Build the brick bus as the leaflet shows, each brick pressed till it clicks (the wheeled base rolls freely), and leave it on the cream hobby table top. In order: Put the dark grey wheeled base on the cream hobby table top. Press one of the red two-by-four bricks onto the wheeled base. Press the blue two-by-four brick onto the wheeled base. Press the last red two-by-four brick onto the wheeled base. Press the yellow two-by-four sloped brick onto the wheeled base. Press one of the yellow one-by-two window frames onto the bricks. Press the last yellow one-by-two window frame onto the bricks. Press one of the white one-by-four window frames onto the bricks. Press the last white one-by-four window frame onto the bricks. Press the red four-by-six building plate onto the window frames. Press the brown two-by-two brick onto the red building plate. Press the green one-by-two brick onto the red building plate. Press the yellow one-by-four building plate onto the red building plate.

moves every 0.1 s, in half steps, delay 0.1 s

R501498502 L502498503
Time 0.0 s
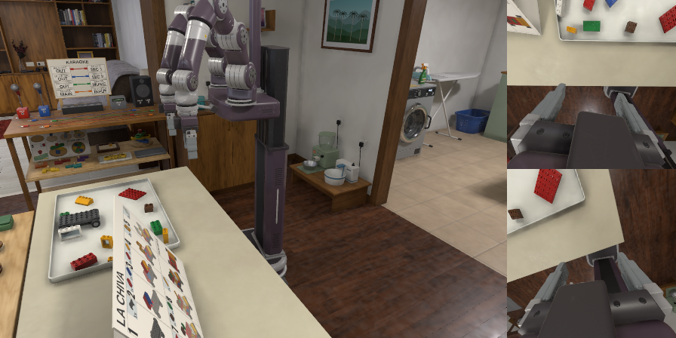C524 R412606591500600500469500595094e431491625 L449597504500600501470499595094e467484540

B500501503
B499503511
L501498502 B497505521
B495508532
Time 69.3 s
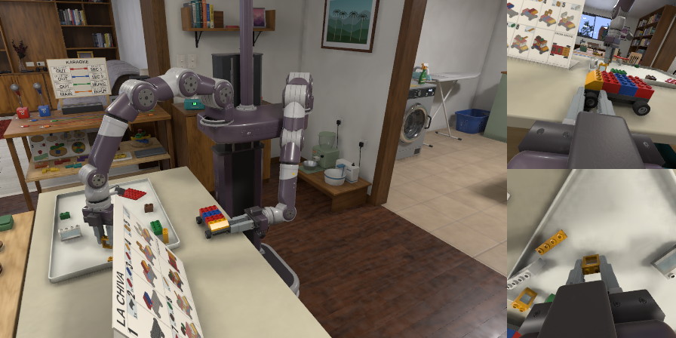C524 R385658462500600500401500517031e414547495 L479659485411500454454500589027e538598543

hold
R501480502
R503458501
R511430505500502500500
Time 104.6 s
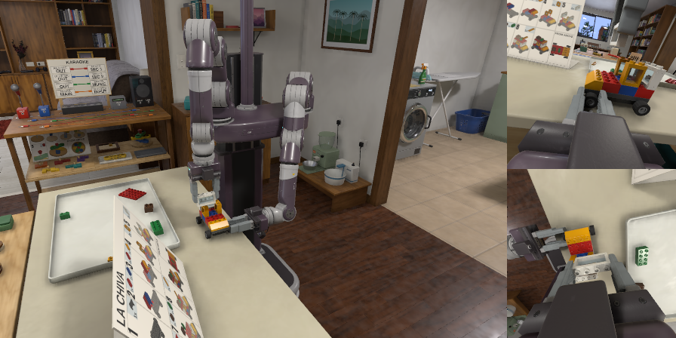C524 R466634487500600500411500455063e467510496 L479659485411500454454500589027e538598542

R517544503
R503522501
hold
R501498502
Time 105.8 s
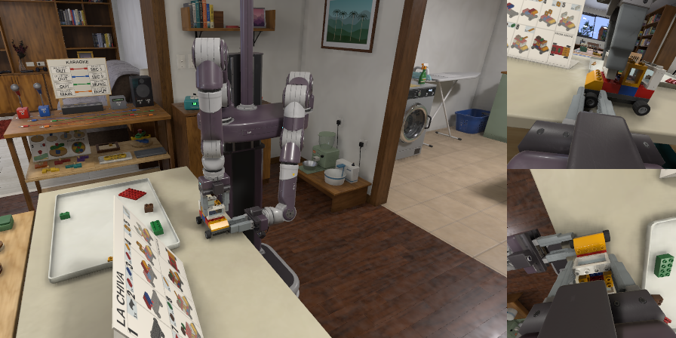C524 R469645487500600500411500455063e469518493 L479659485411500454454500589027e538598542

R501504497
R502504499
R499504498
R497502499
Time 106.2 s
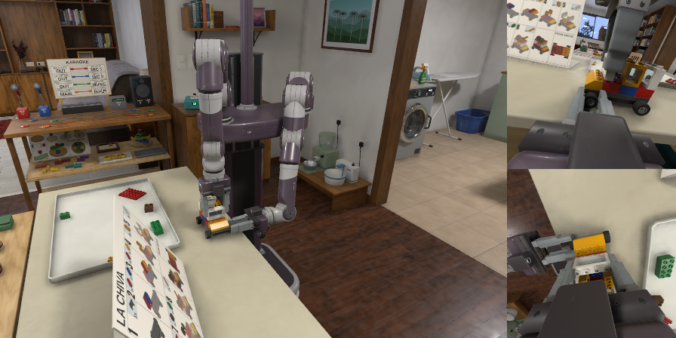C524 R470645487500600500410500456063e469519492 L479659485411500454454500589027e538598542

R497502502
R499502506
R502502506
hold
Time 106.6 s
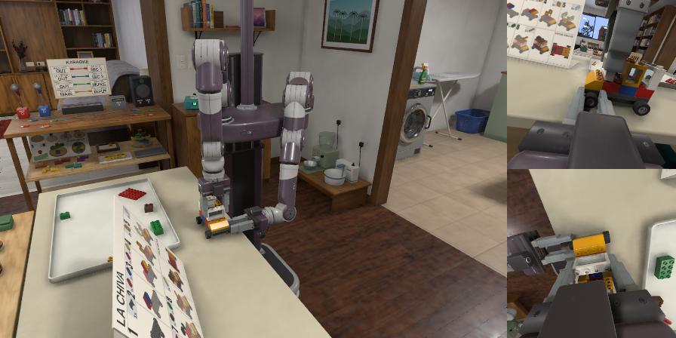C524 R469645487500600500411500455063e469519492 L479659485411500454454500589027e538598542

R505502504
R507502503
R504502499
R502502499
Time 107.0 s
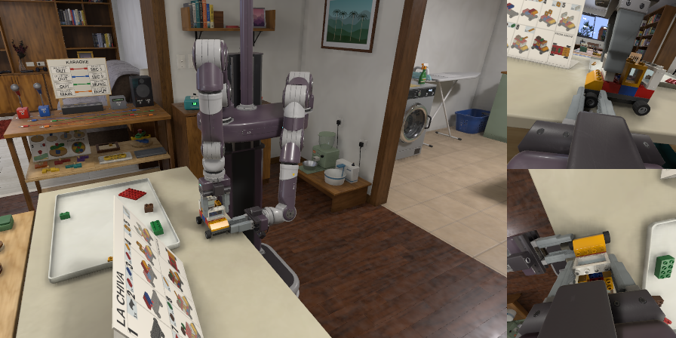C524 R470645487499600500411500455063e470519492 L480659485411499454454500589027e538598542

R500504500
R499508503
R499512503
R501514502
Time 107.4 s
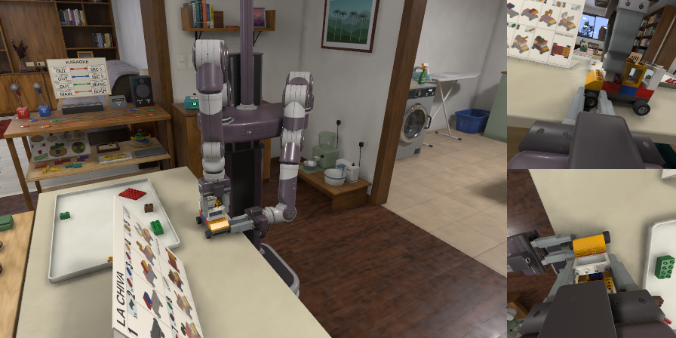C524 R470646487500600500411500455063e469520492 L480659485411500454454500589027e538598542

hold
hold
R501504502
R501500502500500500510
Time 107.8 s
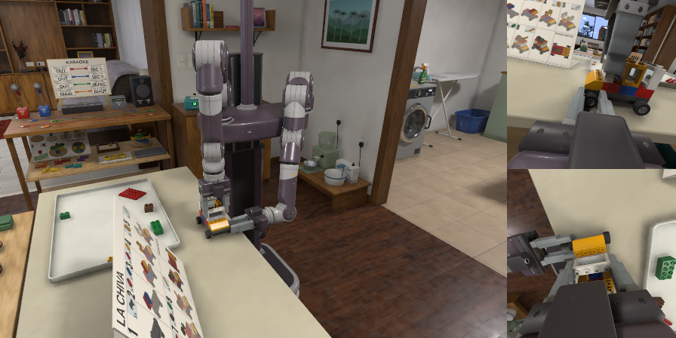C524 R470646487500600500411500455063e469520492 L480659485411500454454500589027e538598542

hold
R501498504
hold
R499494503
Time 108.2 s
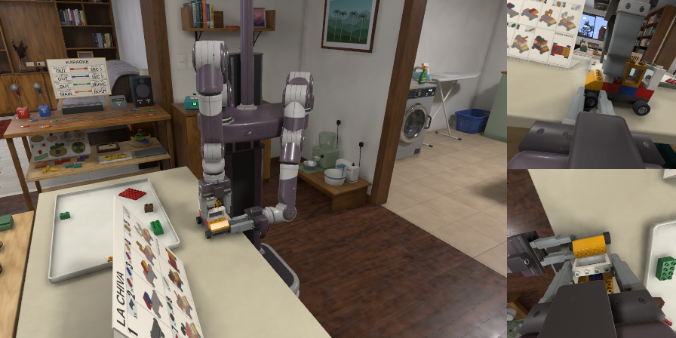C524 R470646487500600500411500455073e469520492 L480659485411500454454500589027e538598542

R501478502
R497460502500502500500
R473446511500510500500
R443446519500522500504
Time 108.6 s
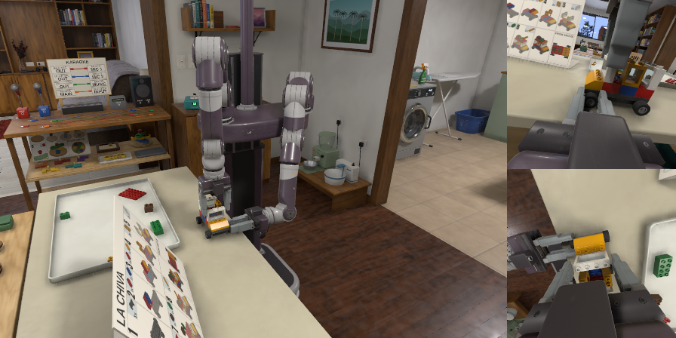C524 R469641487500600500410500456073e467513496 L480659485411500454454500589027e538598542

R409464530500540500500
R386486538500558500500
R376498545500574500500
R379500550500582500500
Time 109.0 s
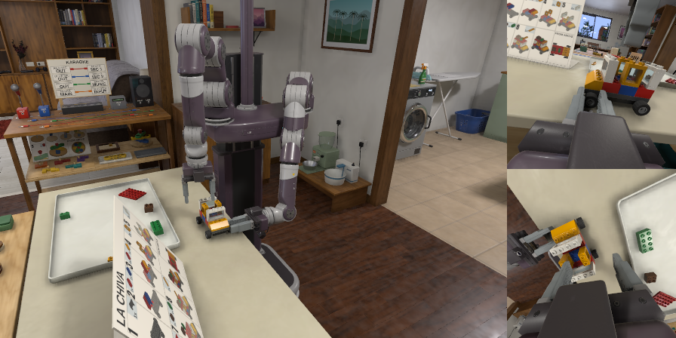C524 R449635493500600500401500487077e448509502 L479659485411500454454500589027e538598542

R387504554500586500500
R398508559500586500500
R406512565500586500500
R411514569498586501500
